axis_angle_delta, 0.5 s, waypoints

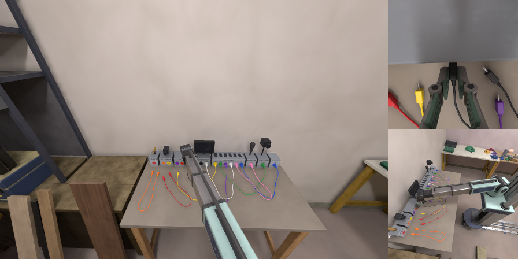R 842 244 894, 32 0 -95, 0 -100 0, 13. Base. Camera 44 172 1691, 86 2 -50, 2 -100 0

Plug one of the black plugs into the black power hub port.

position: 2.1 0.0 0.0; rotation: 0.02 -1.00 0.00 1.5; gripper: 0.0
base: 0.1 0.0 0.0
